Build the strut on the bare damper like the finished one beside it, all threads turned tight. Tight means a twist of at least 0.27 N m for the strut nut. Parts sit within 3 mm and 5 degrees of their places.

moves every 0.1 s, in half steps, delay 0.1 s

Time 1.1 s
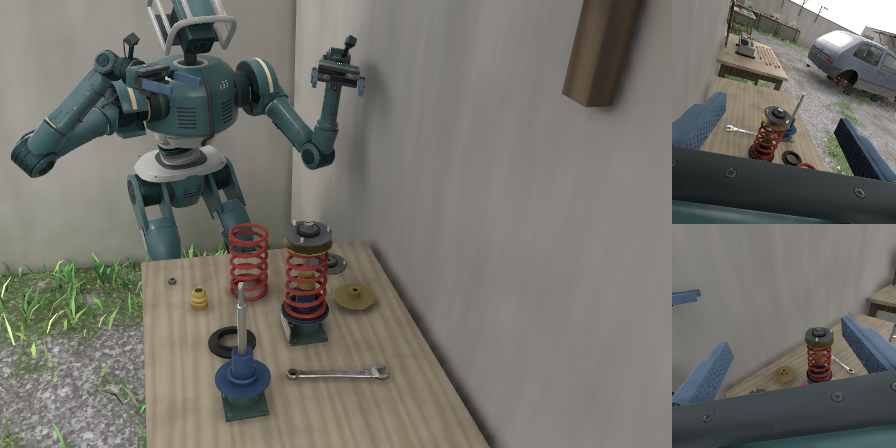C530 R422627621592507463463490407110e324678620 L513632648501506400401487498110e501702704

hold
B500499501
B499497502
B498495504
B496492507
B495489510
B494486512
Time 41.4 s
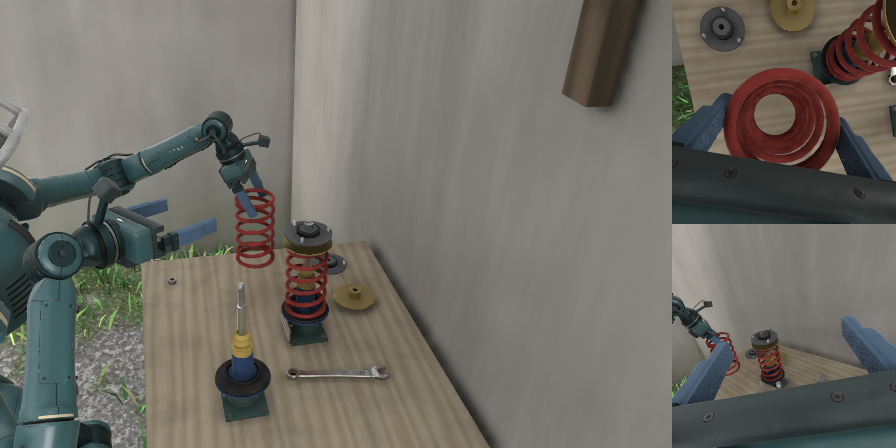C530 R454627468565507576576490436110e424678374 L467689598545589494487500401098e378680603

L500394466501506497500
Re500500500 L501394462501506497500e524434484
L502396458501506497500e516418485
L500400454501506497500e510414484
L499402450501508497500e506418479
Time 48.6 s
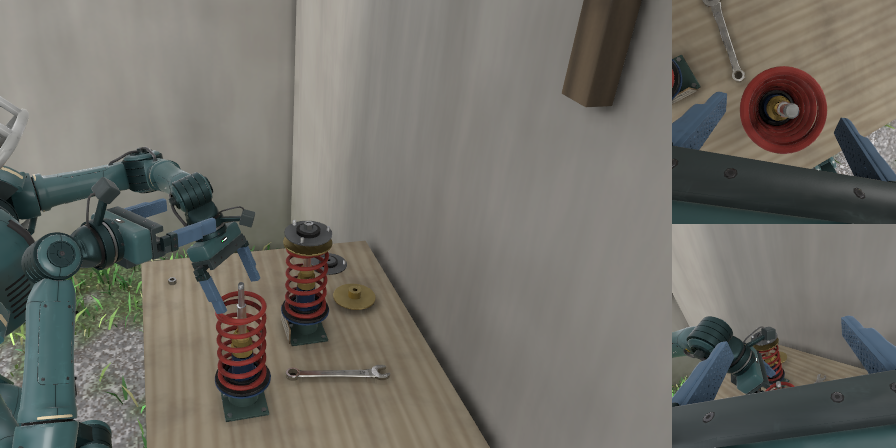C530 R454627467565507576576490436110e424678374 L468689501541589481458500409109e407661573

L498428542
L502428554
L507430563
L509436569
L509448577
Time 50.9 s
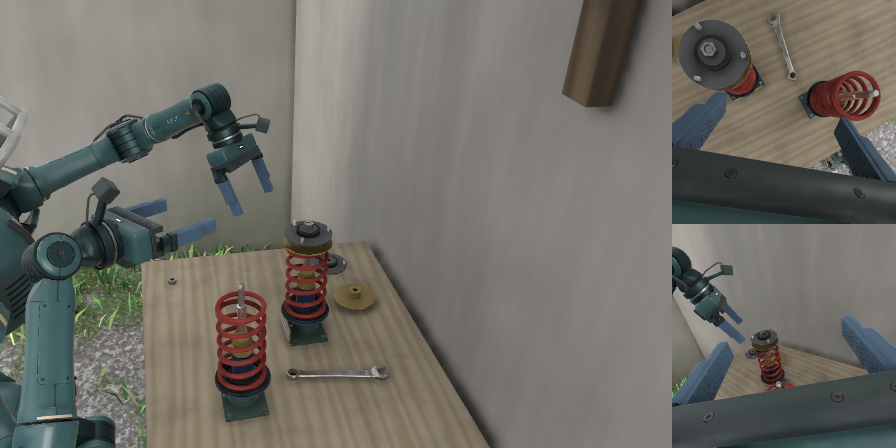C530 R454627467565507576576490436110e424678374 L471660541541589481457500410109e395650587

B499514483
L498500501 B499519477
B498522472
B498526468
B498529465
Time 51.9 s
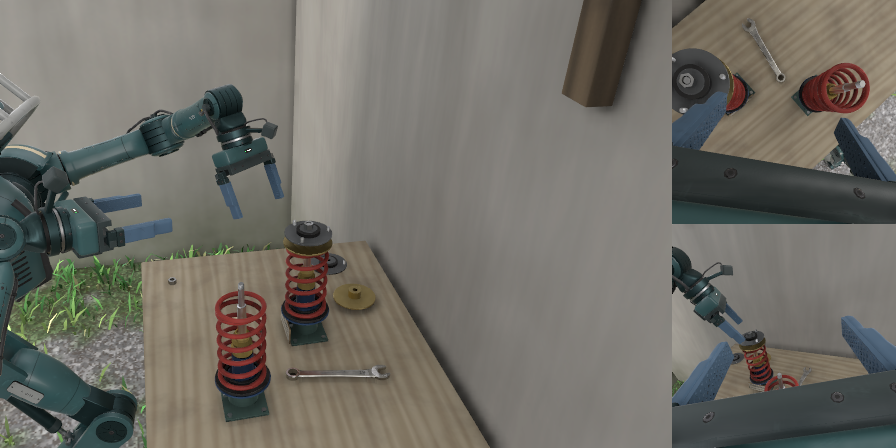C530 R440627468581507558558490419110e390678383 L474660535535589472437500423109e411650598

B499536455
B498535456
B498534458
B498532461
B498529465
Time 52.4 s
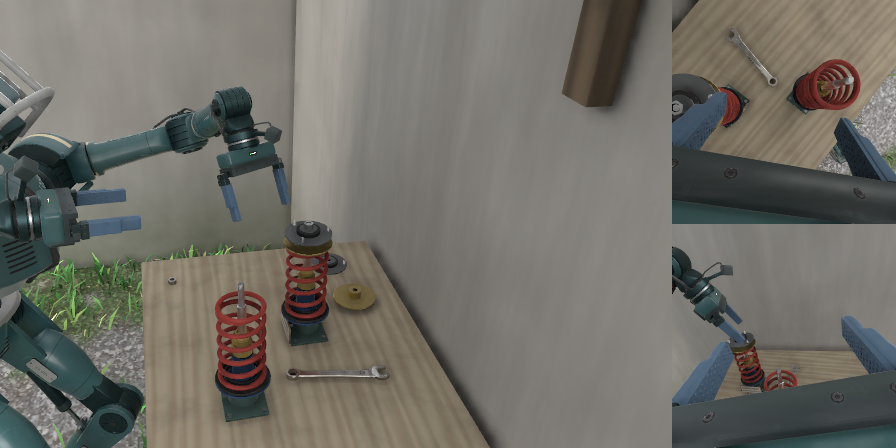C530 R431627470590507544544490411110e368678395 L476659531530589466425500434109e424650603

B498526468
B499522472
B499518478
B499514483
B499509488
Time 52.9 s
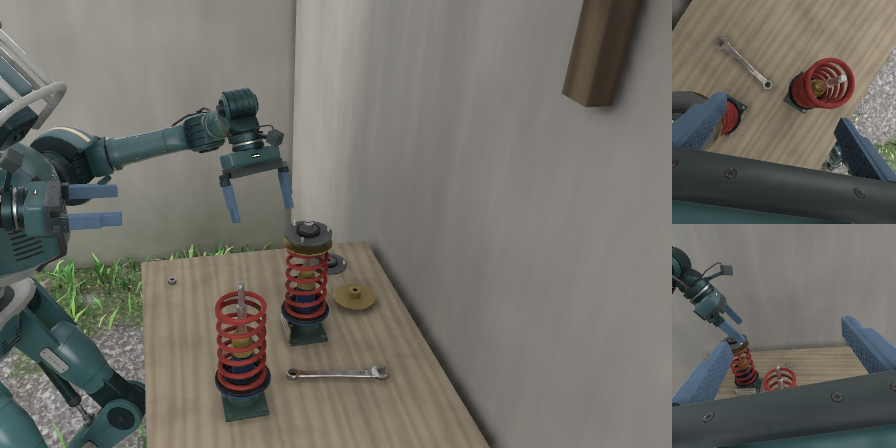C530 R426627473594507534534490407110e353678406 L477660528526589463418500443109e434650606

B499504494
hold
hold
hold
L503500503500500500460
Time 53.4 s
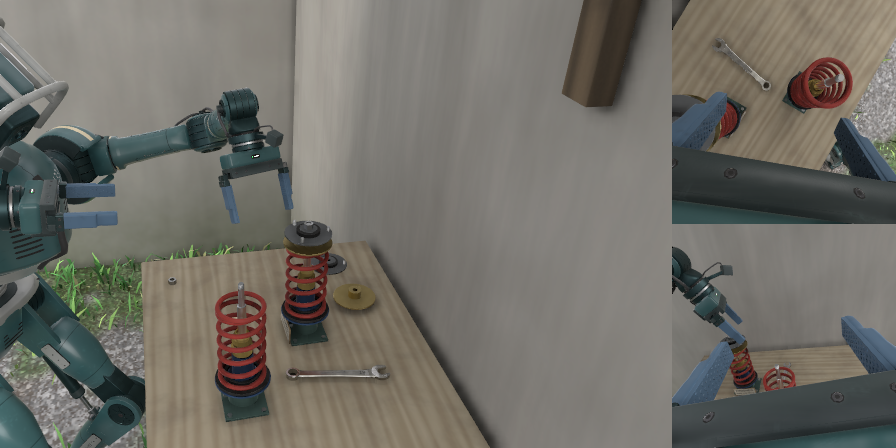C530 R425627473594507532533490406110e351678408 L477660527526589463417500444109e436650606

L514500517500498500460
L526500536499496498460
L543500558497492499460
L557500575497490499462
L563500581497490499500
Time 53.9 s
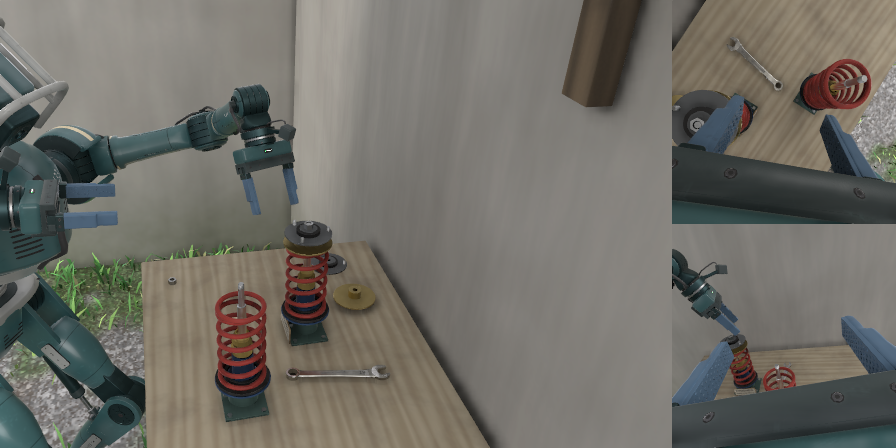C530 R425627473594507532533490406110e351678408 L484660537528589463420500440074e435651610

L563500583497488499500
L564502585497488497500
L564506585497488497500
L561516584497488497500
L561526582499488496500
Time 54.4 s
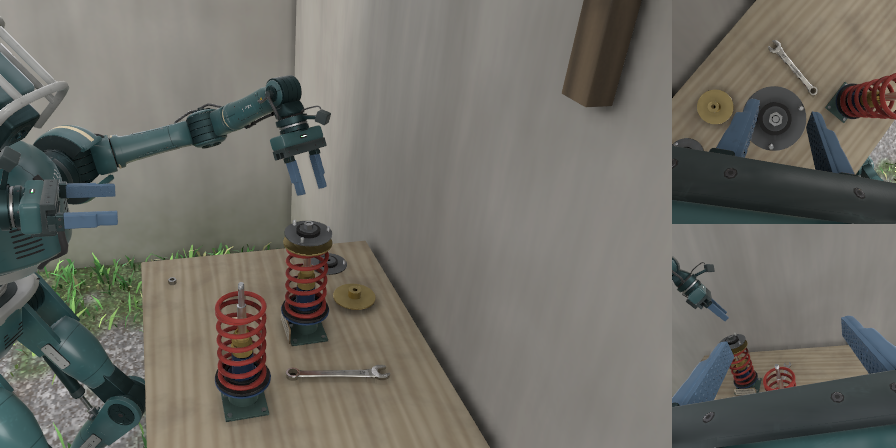C530 R425627473594507532533490406110e351678408 L502661561533587464427500432049e433652619

L560538578499486496500
L555550571497486497500
L549566564497486497500
L542576556499486496500
L533586546499486496500
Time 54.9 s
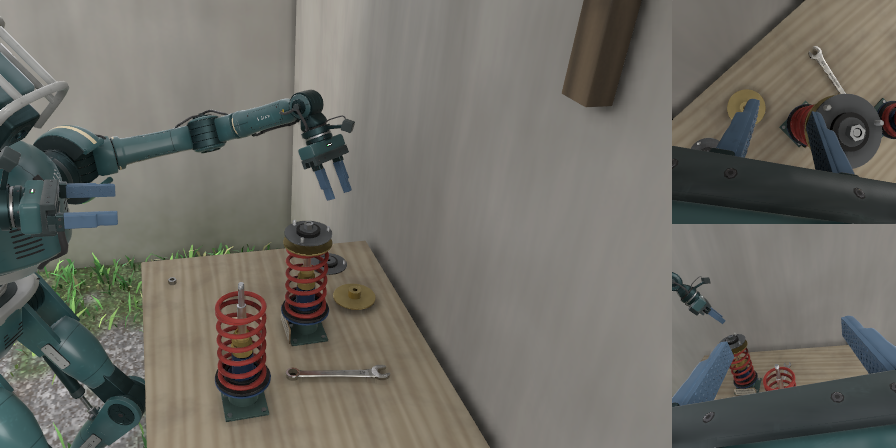C530 R425627473594507532533490406110e351678408 L517675581540585466436500423049e432658625

L526594536497486497500
L521598527497488497500
L515600521499488496500
L511602515499490498500
L511602515497490499500
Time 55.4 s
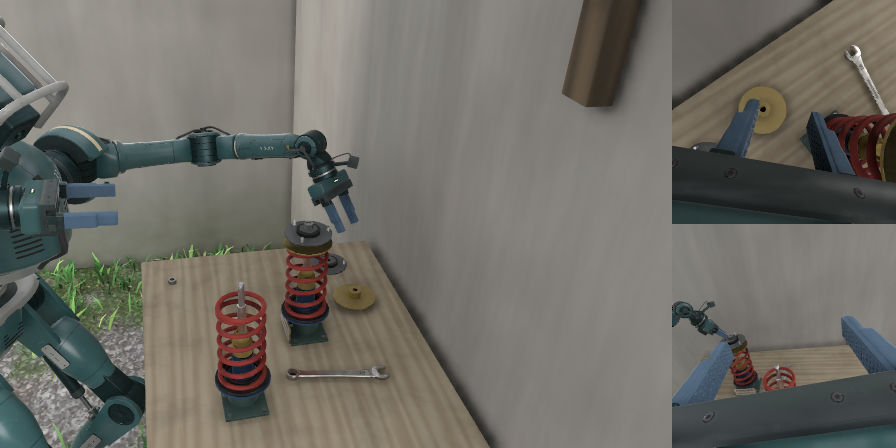C530 R425627473594507532533490406110e351678408 L523701589547583470446500416049e429671631

L512602513497488497500
L512600513499488496500
L512598511499490496500
L513592507499490496500
L511568503499492498500
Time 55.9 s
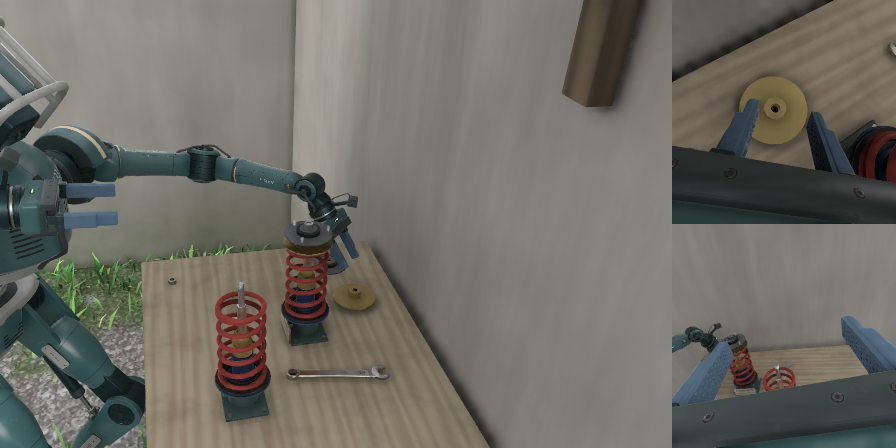C530 R425627473594507532533490406110e351678408 L526729593552581474455500411049e427683632

L509544501
L504520499500498500500
L502506499
L500500500
hold
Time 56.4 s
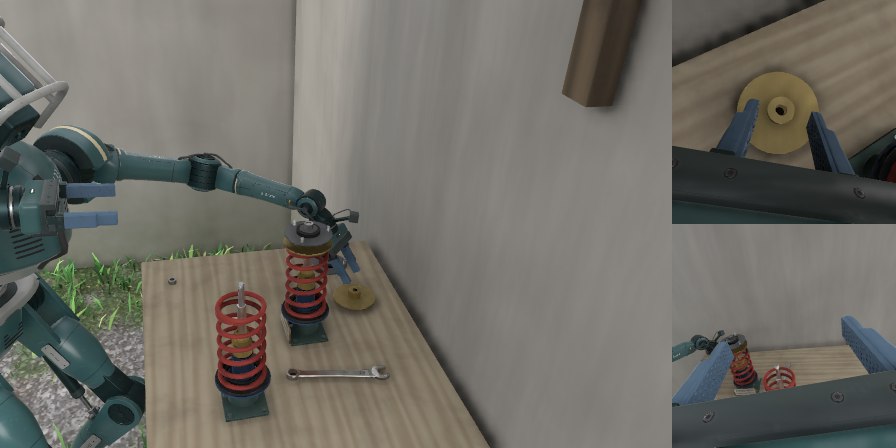C530 R425627473594507532533490406110e351678408 L528738593553581475458500409049e428687629

L500502500
L505518496
L510538493
L514546491
L515544493
L511534496
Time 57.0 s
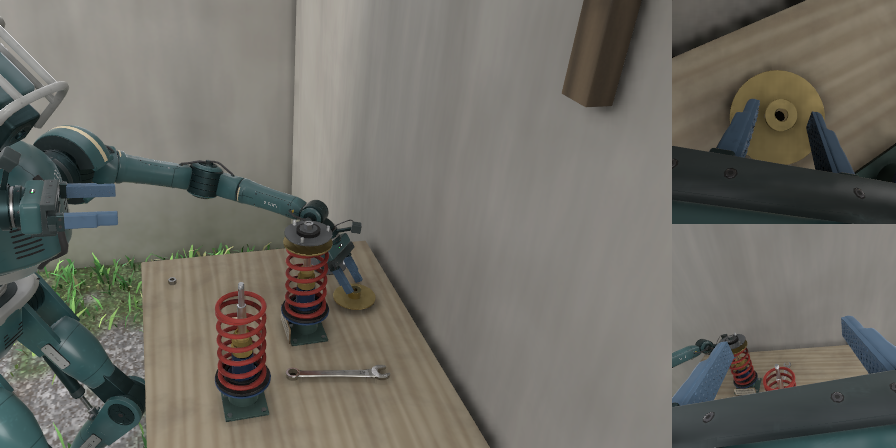C530 R425627473594507532533490406110e351678408 L531746591553581475458500409049e429690624

L506524498
L502512499
L502504499
hold
hold
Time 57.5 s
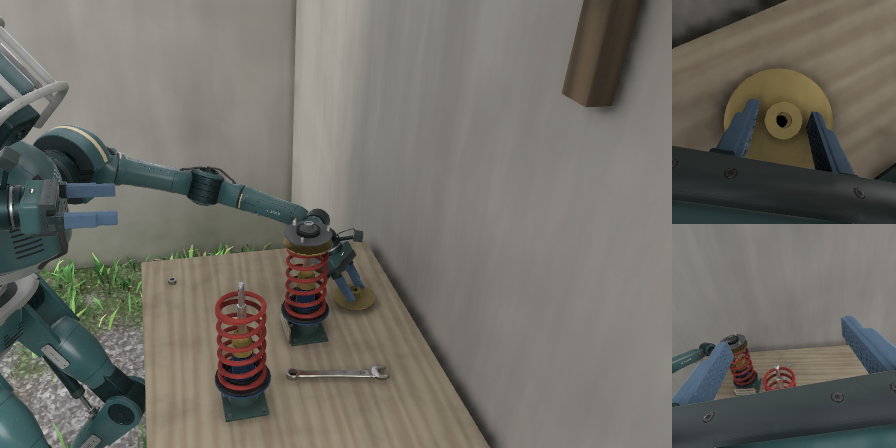C530 R425627473594507532533490406110e351678408 L532751591553581475458500409049e430692619

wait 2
L500500500500500500460
L500500500500500500460
L500500500500500500460
L500500500500500500462
hold
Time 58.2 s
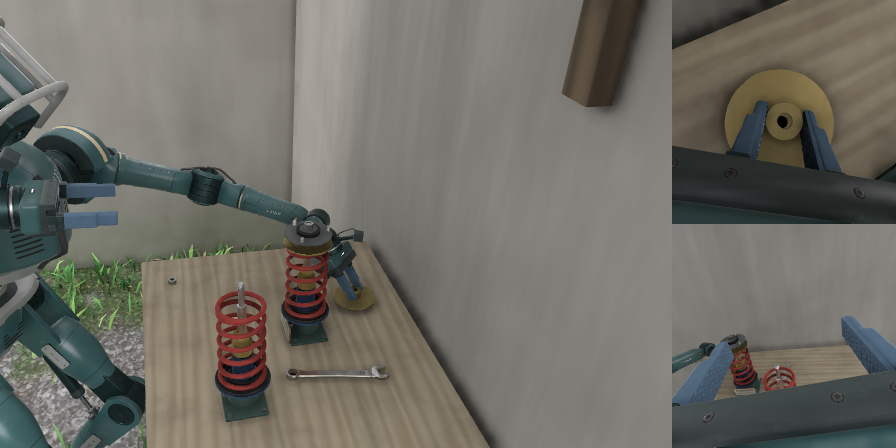C530 R425627473594507532533490406110e351678408 L532751591553581475458500409033e430692618

hold
L500488500
L500466500
L502442499
L499426498
L499414496499502498500
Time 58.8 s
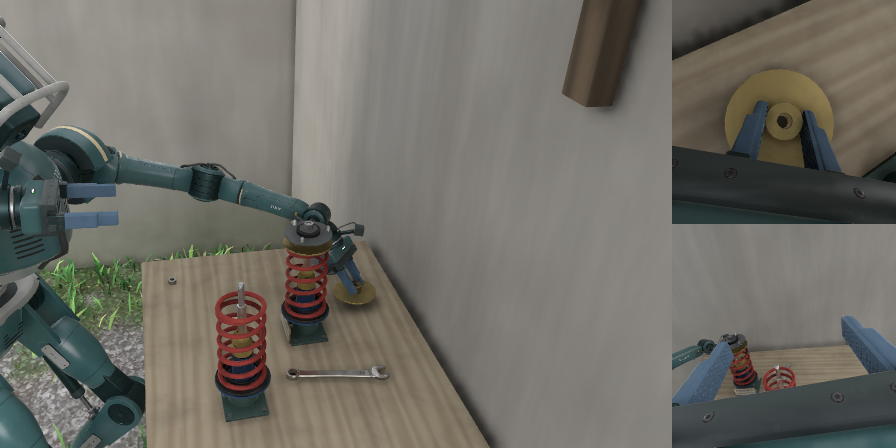C530 R425627473594507532533490406110e351678408 L532744591553581475458500409033e430689621

L496404495499504498500
L496396493500506500500
L496392493
L495390491500504500500
L496390493499506498500
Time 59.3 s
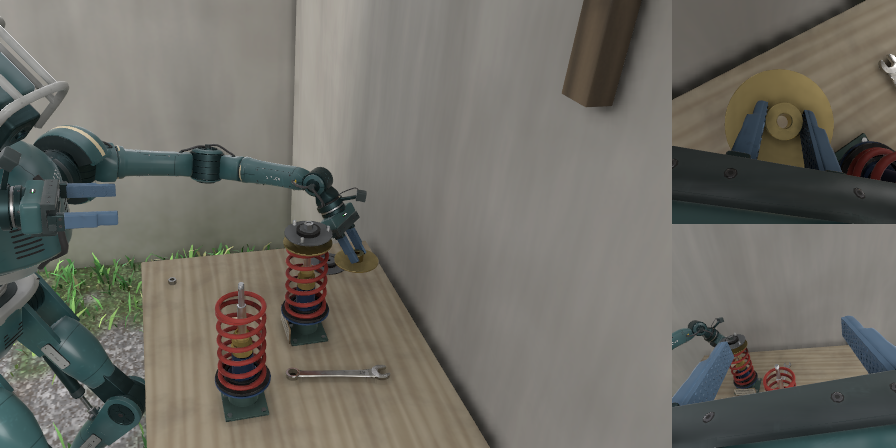C530 R425627473594507532533490406110e351678408 L531721590552581474455500411033e431679626

L496392493499506498500
L496392493500504500500
L495392491498504501500
L497392490500506500500
L496392493500506500500
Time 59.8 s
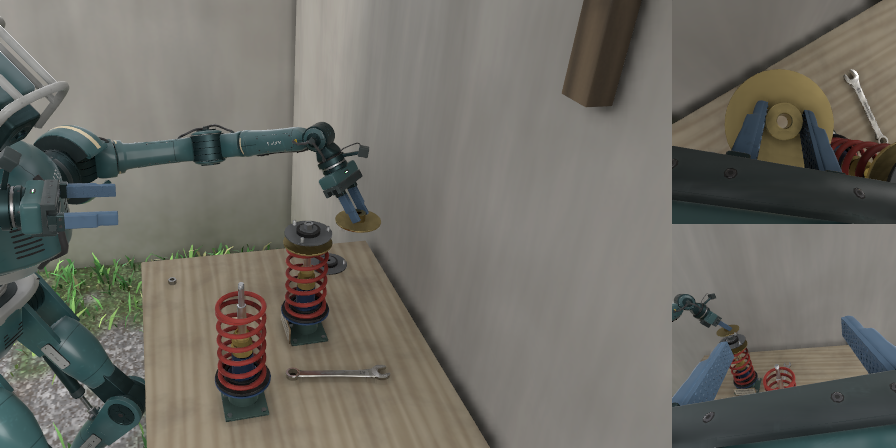C530 R425627473594507532533490406110e351678408 L530689587551581471450500413033e433666624

L495392491499504498500
L492392488499504498500
L488394481500506500500
L477400467500506500500
L466410452501506497500
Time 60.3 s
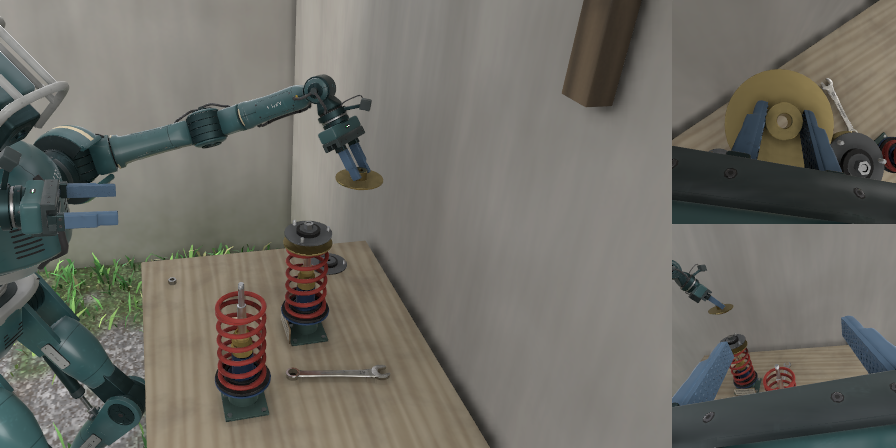C530 R425627473594507532533490406110e351678408 L528660584549581468446499416033e434648612

L458434438499508498500
L449464424500508500500
L445492417500508500500
L442516415498508501500
L442532415498506501500
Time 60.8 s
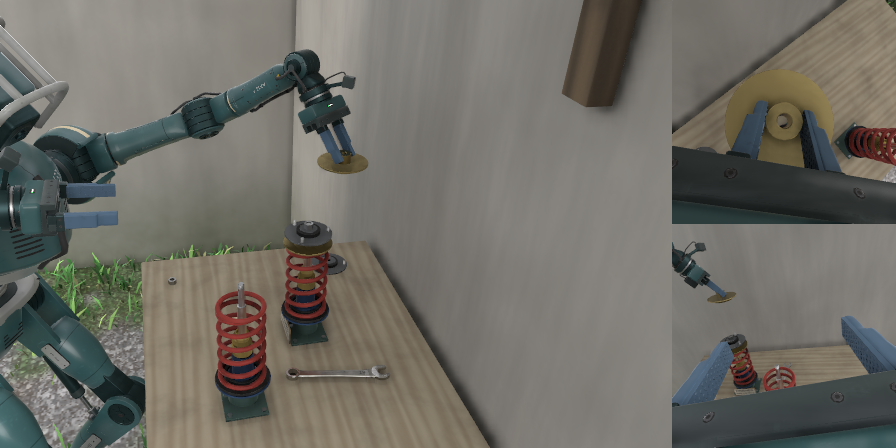C530 R425627473594507532533490406110e351678408 L515645566547581465440501420033e433643610

L444542419500506500500
L444546421500506500500
L444546421499506503500
L446544420499506503500
L445542418500504500500
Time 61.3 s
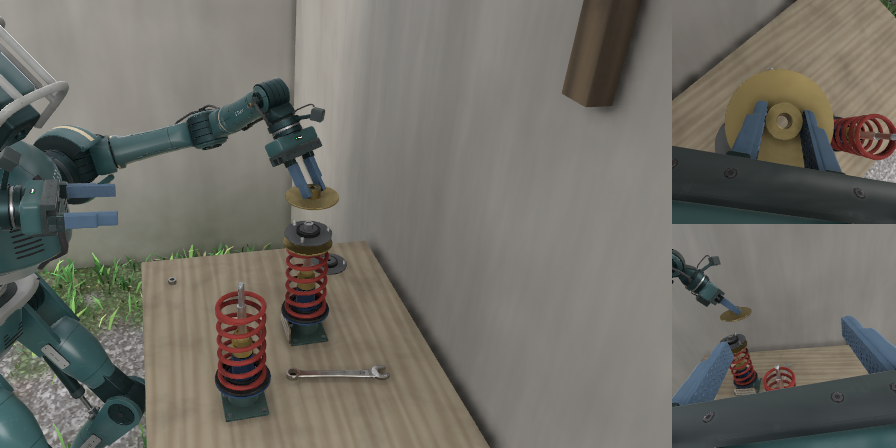C530 R425627473594507532533490406110e351678408 L501655545545581463436500423033e435652613

L444540419500504500500
L443534417500506500500
L443530417500506500500
L441526418500506500500
L441522418500506500500
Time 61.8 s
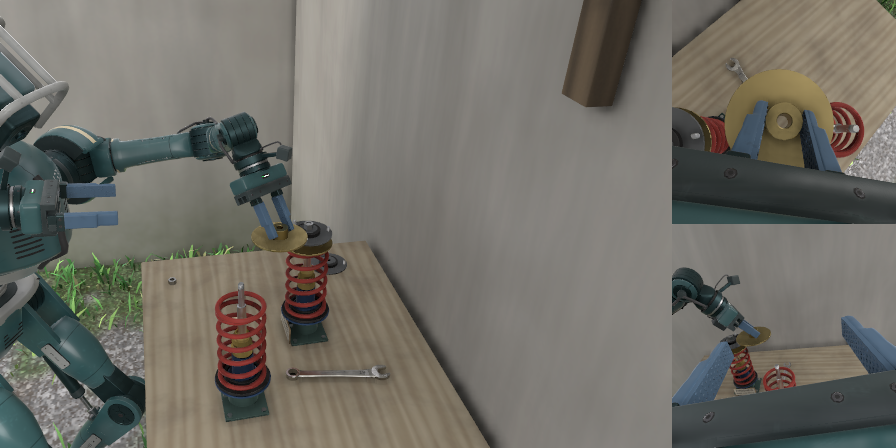C530 R425627473594507532533490406110e351678408 L485667520543581460432500426033e437656605

L444516419
L453512431498504501500
L466504452
L479502473499502498500
hold
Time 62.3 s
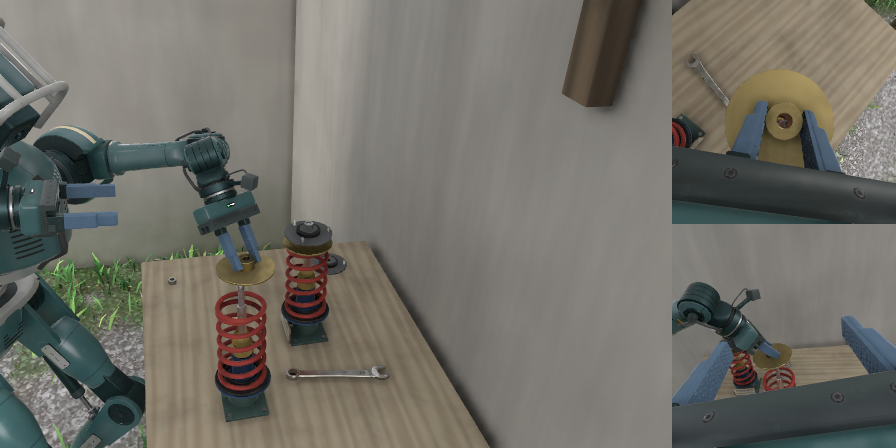C530 R425627473594507532533490406110e351678408 L471672500541581458429499429033e438656592

L497498499
hold
hold
L500500500
L498506501
L498516501
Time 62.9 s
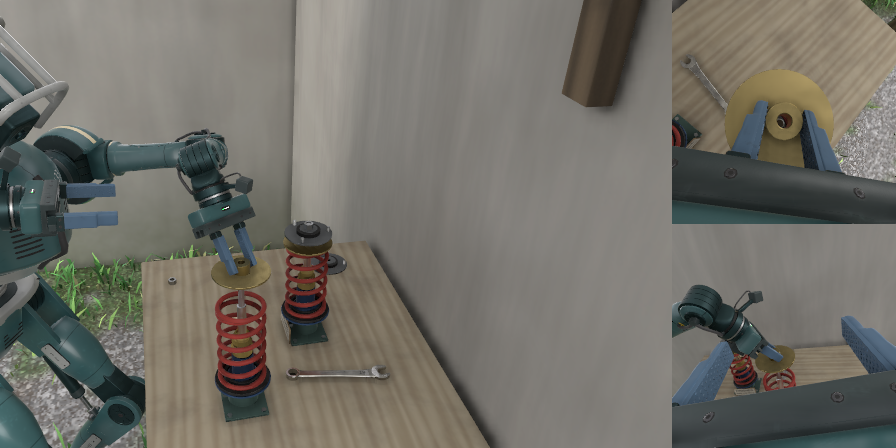C530 R425627473594507532533490406110e351678408 L470673499542581458429500429033e438656591

L498524501
L500524500
L500520500
L498518501
L498520501
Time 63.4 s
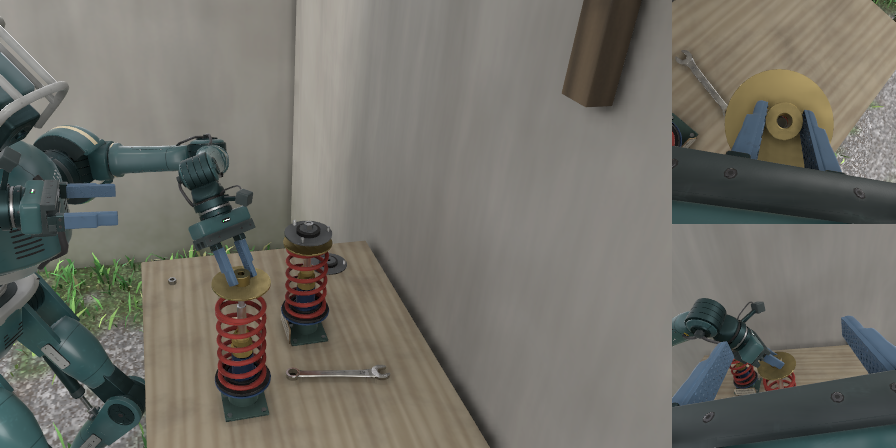C530 R425627473594507532533490406110e351678408 L470680499542581458429500429033e438659592

L498530501e501512510
L498540501e501516510
L501536502e501520510
L500528500e500516508
L498520501e501512502
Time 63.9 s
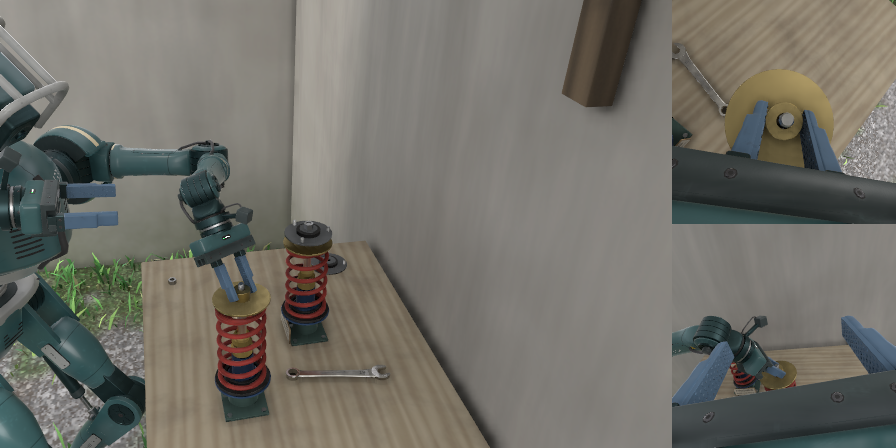C530 R425627473594507532533490406110e351678408 L470689499542581458429500429033e439663594

L498516501e500508506
L498508501
hold
hold
L500504500500500500532
L498504501
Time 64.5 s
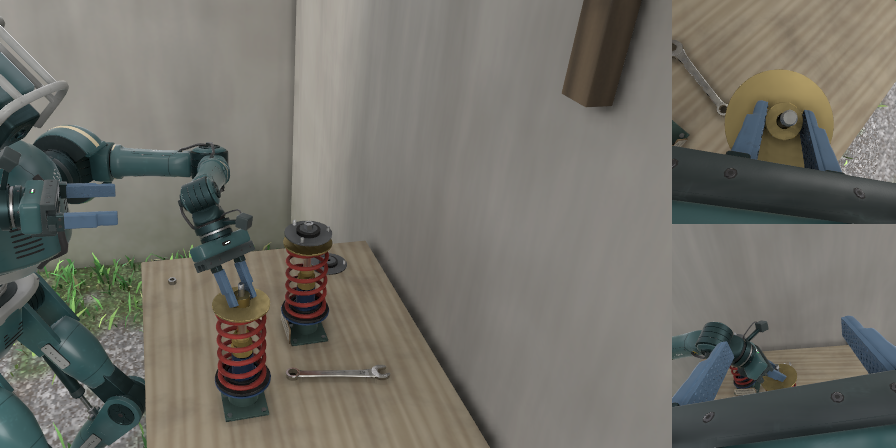C530 R425627473594507532533490406110e350678408 L470691499542581458429500429033e439665594

hold
L499498504
L496482508
L489462512
L482448524
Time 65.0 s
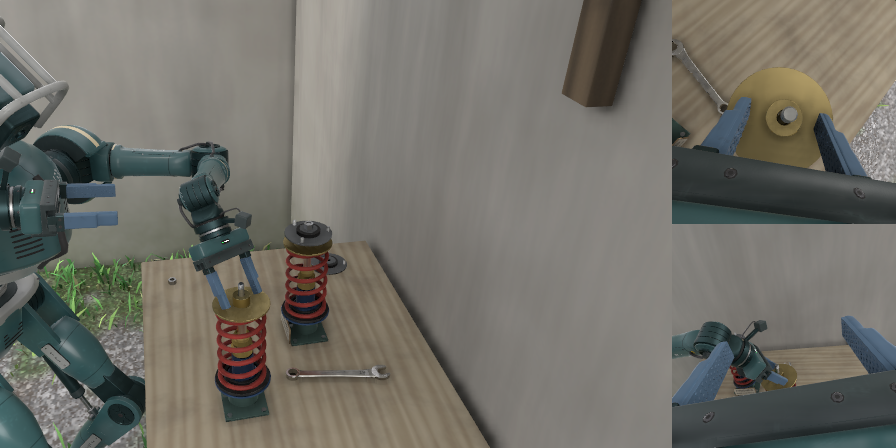C530 R425627473594507532533490406110e350678408 L469690500542581458429500429065e439664595

L478444538
L477466560501494502500
L475496581503488503500
L479520594503484503500
L483534600503484503500
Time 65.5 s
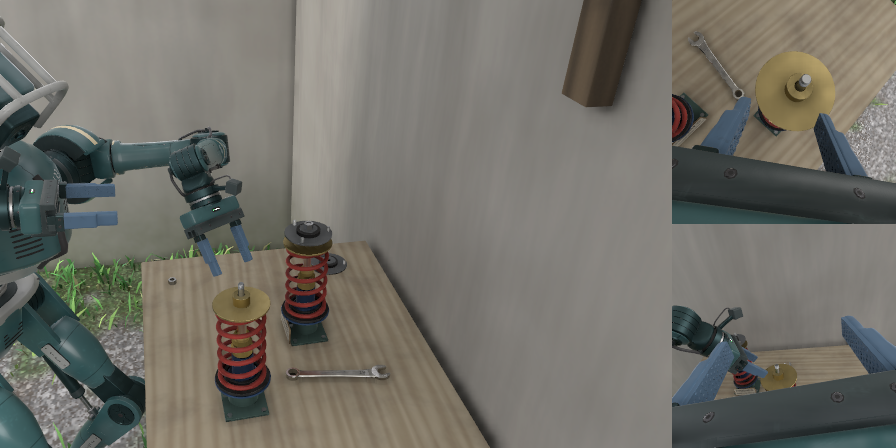C530 R425627473594507532533490406110e350678408 L464680511543581460431500427065e437660606

L493542600503486503500
L504544599501488504500
L512546599502486506500
L516544600504484505500
L522544598503482503500
